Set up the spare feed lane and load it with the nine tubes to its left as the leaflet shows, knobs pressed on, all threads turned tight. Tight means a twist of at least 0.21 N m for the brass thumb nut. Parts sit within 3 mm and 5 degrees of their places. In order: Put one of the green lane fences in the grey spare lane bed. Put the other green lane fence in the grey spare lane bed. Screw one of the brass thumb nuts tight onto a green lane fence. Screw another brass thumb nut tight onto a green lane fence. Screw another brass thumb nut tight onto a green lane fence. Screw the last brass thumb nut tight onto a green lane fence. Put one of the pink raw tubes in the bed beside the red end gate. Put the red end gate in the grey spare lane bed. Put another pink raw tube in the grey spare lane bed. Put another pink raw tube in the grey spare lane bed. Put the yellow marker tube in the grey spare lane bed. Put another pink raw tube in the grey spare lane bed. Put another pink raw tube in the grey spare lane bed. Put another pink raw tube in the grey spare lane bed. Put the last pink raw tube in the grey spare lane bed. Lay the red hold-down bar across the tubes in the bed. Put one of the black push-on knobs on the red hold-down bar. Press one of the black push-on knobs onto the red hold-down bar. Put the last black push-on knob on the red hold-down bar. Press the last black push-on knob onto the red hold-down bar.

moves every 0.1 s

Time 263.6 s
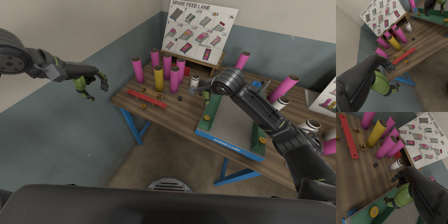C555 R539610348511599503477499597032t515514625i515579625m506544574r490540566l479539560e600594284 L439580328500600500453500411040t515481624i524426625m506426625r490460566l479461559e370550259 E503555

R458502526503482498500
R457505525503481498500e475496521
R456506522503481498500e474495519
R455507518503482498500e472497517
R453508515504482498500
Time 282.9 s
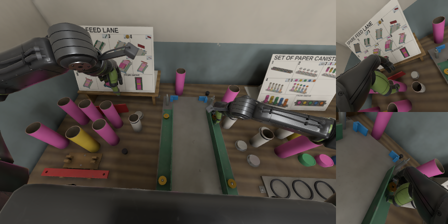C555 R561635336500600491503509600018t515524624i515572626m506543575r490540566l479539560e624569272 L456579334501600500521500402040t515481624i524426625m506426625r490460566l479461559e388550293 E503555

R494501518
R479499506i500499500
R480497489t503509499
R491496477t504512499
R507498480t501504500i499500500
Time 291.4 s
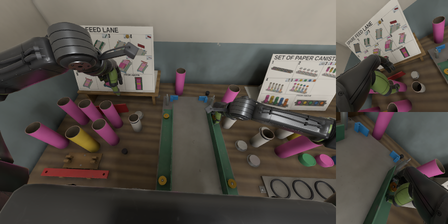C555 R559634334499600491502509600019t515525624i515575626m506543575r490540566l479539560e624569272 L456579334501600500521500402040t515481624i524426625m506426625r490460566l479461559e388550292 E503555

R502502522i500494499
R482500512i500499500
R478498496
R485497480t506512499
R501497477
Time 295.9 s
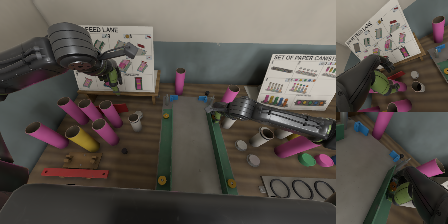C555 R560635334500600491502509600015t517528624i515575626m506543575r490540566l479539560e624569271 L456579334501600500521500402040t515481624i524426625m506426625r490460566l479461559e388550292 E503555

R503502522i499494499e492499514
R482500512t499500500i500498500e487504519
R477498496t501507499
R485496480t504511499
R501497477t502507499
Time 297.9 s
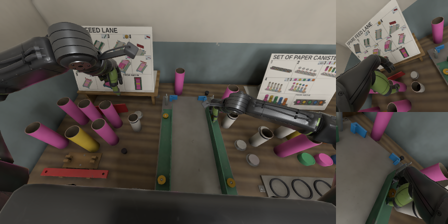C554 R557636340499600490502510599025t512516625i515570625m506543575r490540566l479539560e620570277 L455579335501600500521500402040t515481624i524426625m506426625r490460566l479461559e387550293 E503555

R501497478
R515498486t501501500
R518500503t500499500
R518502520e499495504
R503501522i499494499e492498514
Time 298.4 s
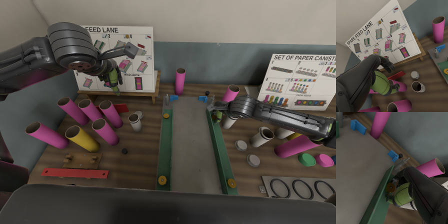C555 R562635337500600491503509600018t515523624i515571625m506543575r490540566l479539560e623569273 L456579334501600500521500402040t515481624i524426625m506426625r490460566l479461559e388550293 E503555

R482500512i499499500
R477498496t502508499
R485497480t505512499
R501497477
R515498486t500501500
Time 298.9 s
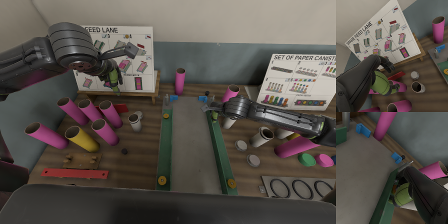C555 R557635334500600491503509600016t515525624i515570626m506543575r490540566l479539560e622570274 L456579335501600500521499402040t515481624i524426625m506426625r490460566l479461559e388550292 E503555

R519500503t500499501i500499500
R518502520
R502501522t500499500i500493499
R482500512i500498500
R478498496t501507499e491502513
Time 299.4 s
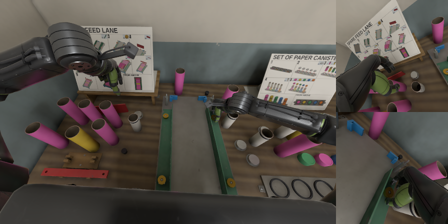C554 R559636340500600490503510599026t511514625i515569625m506543575r490540566l479539560e620570276 L455579335501600500521500402040t515481624i524426625m506426625r490460566l479461559e387550293 E503555

R485497480t505512499i500501500
R501497477t503508499
R515498486t501501500
R518499504
R518502520i499495499
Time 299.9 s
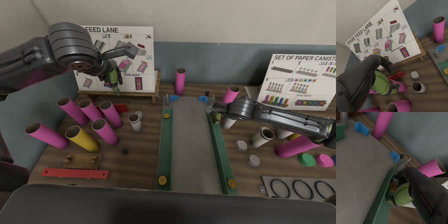C555 R559635334499600491502509600019t516525624i516576626m506543575r490540566l479539560e624569272 L456579334501600500521500402040t515481624i524426625m506426625r490460566l479461559e388550292 E503555

R503501522i500494499
R482500512i500498500
R477498496
R485496480t505512499
R501497477
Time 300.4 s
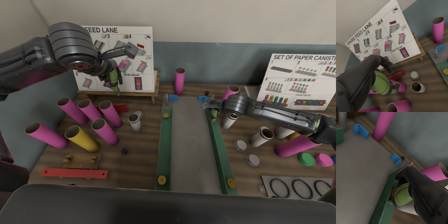C555 R556635336500600491503509600018t515523624i515570626m506543575r490540566l479539560e621570275 L456579335501600500521500402040t515481624i524426625m506426625r490460566l479461559e388550292 E503555

R515498486t500501500
R518500504e507492493
R518502520t500498500i499495499
R503502521t500499500i500494499
R482500512i500499500
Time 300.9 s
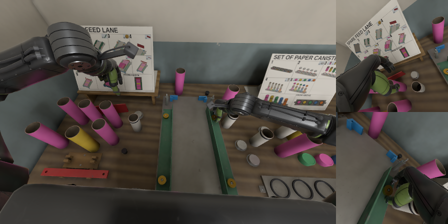C554 R561636339499600490503510599024t514517625i515570625m506543575r490540566l479539560e622569274 L455579335501600500521500402040t515481624i524426625m506426625r490460566l479461559e388550293 E503555

R478498496
R485497480t505512500
R501497477
R515498486t501501500
R518500504t500499500
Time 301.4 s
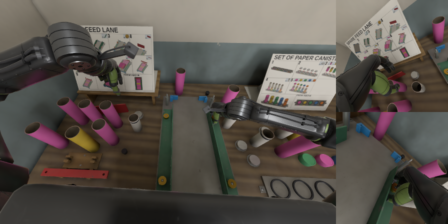C555 R558635333499600491502509600018t516526625i516574626m506543575r490540566l479539560e623569272 L456579334501600500521499402040t515481624i524426625m506426625r490460566l479461559e388550292 E503555

R518502520t499498500i499495499
R503501522i499494499
R482499512i500498500e487502520
R477498496t502507499i500499500
R484496480t507511499i500501500
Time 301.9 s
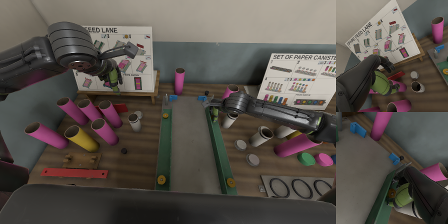C554 R557636340499600490503510599026t510515625i515569626m506543575r490540566l479539560e619569277 L455578335501600500521500402040t515481624i524426625m506426625r490460566l479461559e387550293 E503555

R501497477t504509499
R515498486t501502500
R518500504t500499500i500499500
R519502520
R512502521i499494499
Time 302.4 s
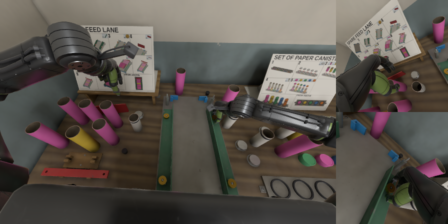C555 R562635337500600491503509600018t515524624i515571626m506543575r490540566l479539560e623568273 L456579335501600500521500402040t515481624i524426625m506426625r490460566l479461559e388550293 E503555

R504500512i500498499
Rt499507500
Rt499510499i500501500
R498498501t501510499
R490498501t502511499
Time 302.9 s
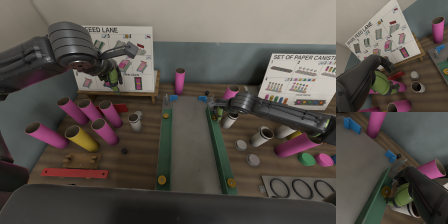C555 R563636340500600490503510599024t513518625i515569625m506543575r490540566l479539560e622569274 L456579335501600500521500402040t515481624i524426625m506426625r490460566l479461559e388550293 E503555

R477498501t503512498
R475497493t506513498
R481495479t512511500i500499500e500500500
R491495477t510511499i502492499m500500498r500500498l500500499
R502497485t503509498i503482497m500500497r500500497l501500497
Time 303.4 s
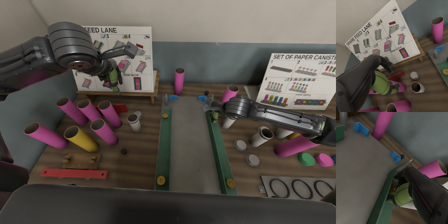C555 R556635334500600491503509600015t515528624i515572626m506543574r490540566l478539559e621569274 L455579335501600500521500402040t515481624i524426625m506426625r490460566l479461559e387550292 E503555

R516500503t500496501i500498500m500501500r500500501l501500500
R517502518i499496499m500500502r500500501l500500501
R506501520
R485499512i499500500
R479498497t500507499i500501500
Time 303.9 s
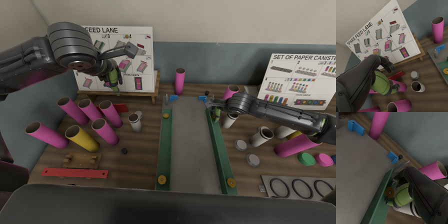C554 R560636340500600490503510599025t513516625i515569625m507543574r490540566l478539559e621570276 L456578335501600500521500402040t515481624i524426625m506426625r490460566l479461559e388550293 E503555

R485497481t504511499
R500497477t502508499
R514497486t501501500e511492486
R518500504t500499500
R519502520i499495500
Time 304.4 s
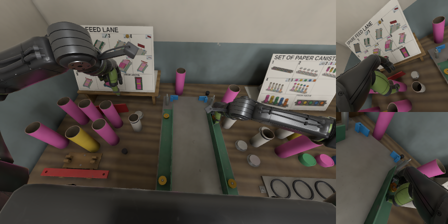C555 R560635335500600491502509600018t515525624i516574626m506543575r490540566l478539559e624568272 L456579334501600500521500402040t515481624i524426625m506426625r490460566l479461559e388550293 E503555

R504502521i499494500
R482500512i500498500
R478498496
R485497480t505512499i500501500
R501497477t503508499
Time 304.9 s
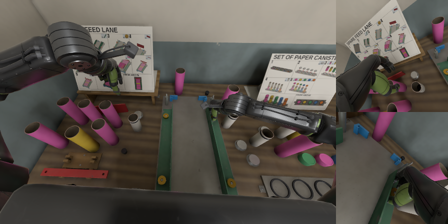C555 R556635336500600491503509600018t515523624i515569625m507543575r490540566l478539559e621570276 L456579335501600500521500402040t515481624i524426625m506426625r490460566l479461559e388550292 E503555

R514498486t501501500
R518500504
R518502520t499498500i499495499e499494504
R504501522i499494499
R483500512i500498500
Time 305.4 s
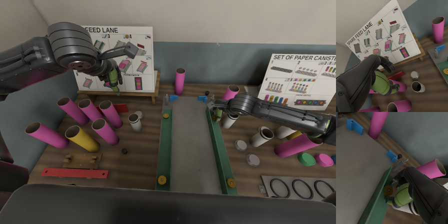C554 R562636339499600490503510599022t515519625i515570625m506543575r490540566l478539559e622568274 L456579335501600500521500402040t515481624i524426625m506426625r490460566l479461559e388550293 E503555

R478498496t500508500i500500501
R485496480t505512500i500501500
R501497477t503509500
R515498486t501501500
R518500504
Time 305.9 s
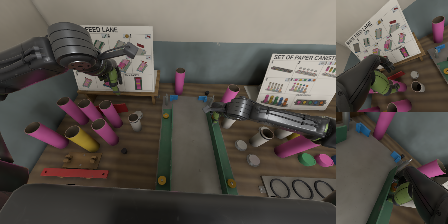C555 R558635333499600491502509600017t516526625i516574626m506543575r490540566l478539559e623569272 L456579334501600500521500402040t515481624i524426625m506426625r490460566l479461559e388550292 E503555

R518502520i499495499
R503502521t500499500i500494499
R482500512i500498500
R478498496e491503513
R485496480t505511499e500499500
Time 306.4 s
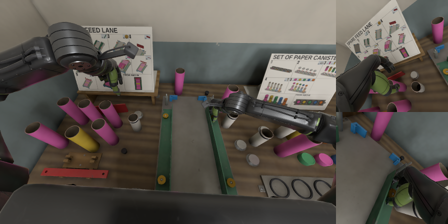C554 R556635339499600490503510600022t514519625i515569625m506543575r490540566l478539559e620570277 L455579335501600500521500402040t515481624i524426625m506426625r490460566l479461559e388550293 E503555

R501497477t502507499
R515498486t500501500
R519500504
R518502520
R503501522i499494499
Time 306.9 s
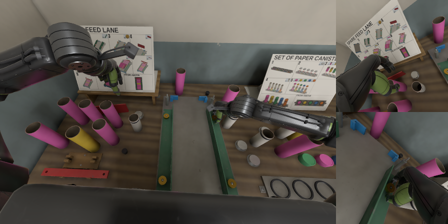C555 R562636337500600491503509600018t515523625i515571626m506543575r490540566l478539559e623568273 L456579334501600500521500402040t515481624i524426625m506426625r490460566l479461559e388550293 E503555

R483500512i500499500
R480498501
R488496491t505512499
R501493490t503511498
R508490493t501504499
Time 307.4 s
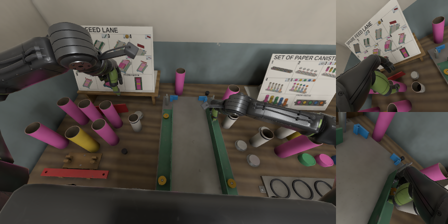C555 R557634337500600491503509600016t515526624i515570626m507543575r490540566l478539559e621569275 L456579335501600500521499402040t515481624i524426625m506426625r490460566l479461559e388550292 E503555

R510489497t500499500
R508491499
R505495500t499498501
hold
hold
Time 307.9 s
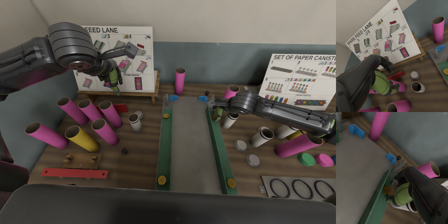C555 R560631337499600491503509600017t515524625i515570626m507543575r490540566l478539559e623567273 L455579335501600500521500402040t515481624i524426625m506426625r490460566l479461559e388550293 E503555

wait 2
Rt500498500i500502501m500500501
Rt500490501i501508501m499500511
Rt500478501i504523501m498514534
Rt500474500i505525500m498542546
Rt500476497i506523497m501559534
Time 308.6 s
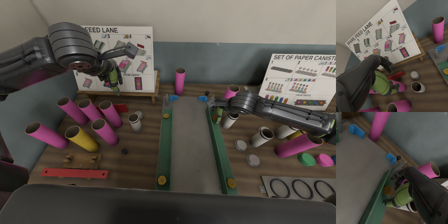C555 R560631337500600491503509600045t515508626i518587627m505549601r490540566l478539559e623567273 L456579335501600500521500402040t515481624i524426625m506426625r490460566l479461559e388550293 E503555

Rt500485497i505513497m502540514
Rt500492498m502519501
Ri501503499m500510499
Rt501500500i500499501m500502500
Rt500511501i500484501m500488500
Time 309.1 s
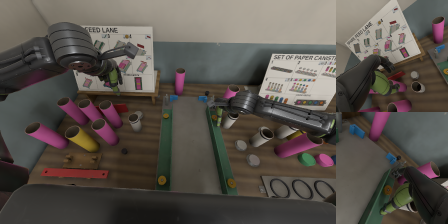C555 R560631337500600491503509600096t515488623i524605624m506604625r490540566l478539559e623567273 L456579335501600500521500402040t515481624i524426625m506426625r490460566l479461559e388550293 E503555

R500499499500499500500i500485501m500488500
R500500499500498500500t500514501i500489500m500488500
R500500499500498500500t500512500i500490500m500488500
R500500499500498500500t500512500i500489500m500488500
R500500499500497500500t500511500i500490500m500488500
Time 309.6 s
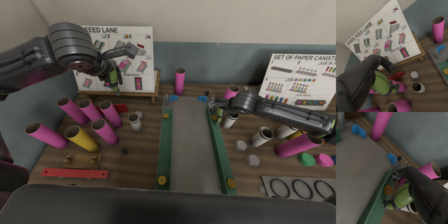C555 R560632337500600491500509600058t515508624i523582626m506582625r490540566l478539559e623567273 L456579335501600500521500402040t515481624i524426625m506426625r490460566l479461559e388550293 E503555

R500501498500497501500t500511500i500489500m500489500
R500501498500497501500t500510500i500495500m500495500
R499501498500496500500t500499500m500499500
R499501499500496500500t500502499i500496499m500496499
R499501499501496501500t500504500i500498500m500498500
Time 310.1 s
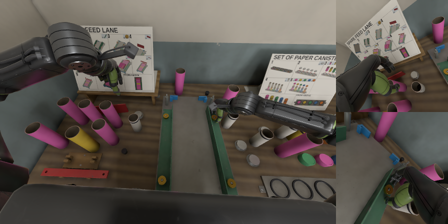C555 R560633337500600490494510599041t515517625i523574626m506573625r490540566l478539559e624567272 L456579335501600500521500402040t515481624i524426625m506426625r490460566l479461559e388550293 E503555

R500501498501497501500t500505500i500498500m500499500e500497500
R500501498500497500500
R500500499500497500500
R500500499500498500500
R500500499500498500500
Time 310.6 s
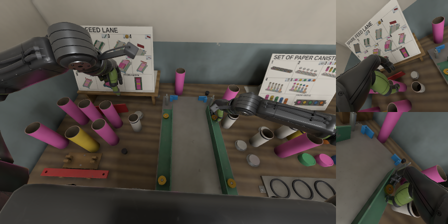C555 R560633337500600491487509599034t515522624i523571625m506571625r490540566l478539559e624566271 L456579335501600500521500402040t515481624i524426625m506426625r490460566l479461559e388550293 E503555

R500500499500498500500
hold
hold
Rt500504500i500495500m500495500
hold
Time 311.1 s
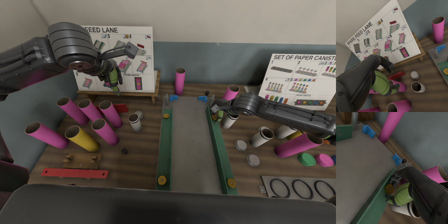C555 R560634337500600491486509599029t515524624i523568626m506569625r490540566l478539559e624566271 L456579335501600500521500402040t515481624i524426625m506426625r490460566l479461559e388550293 E503555

Rt500504500i500495500m500495500
Rt500505500i500495500m500495500
Rt499500500i500499500m500495500
Rt500501500i500498500m500499500
R499500498t501516495i499491497m500494497r500500499l501500499
Rt503529490i498485495m500489494r500500497l501500497
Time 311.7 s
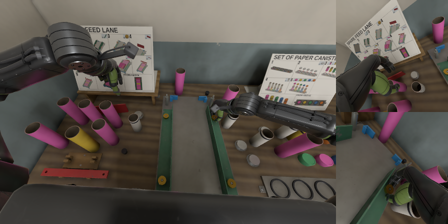C555 R560634337500600491486509599024t515525625i524566626m506564626r490540566l478539559e624566271 L456579335501600500521500402040t515481624i524426625m506426625r490460566l479461559e388550293 E503555

R500499498500499500500t503527491
R500499499m499488495r500500497l501500497
Rr500500497
Rl500500498
Rr500500497l500500498
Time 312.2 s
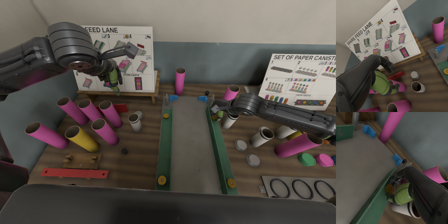C555 R560634336500600491485509598021t515528624i524565625m506564625r490540561l479539555e625566271 L456579335501600500521500402040t515481624i524426625m506426625r490460566l479461559e388550293 E503555

hold
Rr500501497l500501498
hold
hold
R500499499500507500500m500489496r500501499l500501499
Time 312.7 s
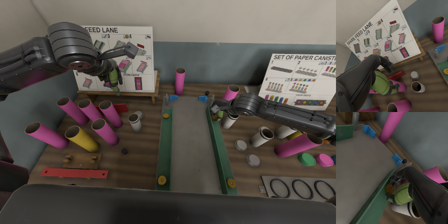C555 R560634337500600491486509599021t515528624i524565625m506564625r490541557l479540552e625566271 L456579335501600500521500402040t515481624i524426625m506426625r490460566l479461559e388550293 E503555

R500499499500515499500
R500499499500517498500
R500499499500517498500t505529489i497484495m500486494r499501499l500501499
R501499499500517498500t507532487i497483494m500484493
R501499499500516498500t509535485i497482493m499482492r500501499
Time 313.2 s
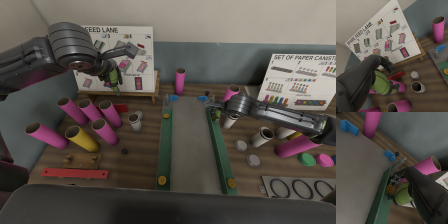C555 R560634336499600491514509599020t511528624i524564625m507565625r490542556l478542551e622569275 L456579335501600500521500402040t515481624i524426625m506426625r490460566l479461559e388550293 E503555

R501499499500510499500t510535485
Rt511535485r500501500
Rt512535485
hold
Rt509527490i497487496m499486494
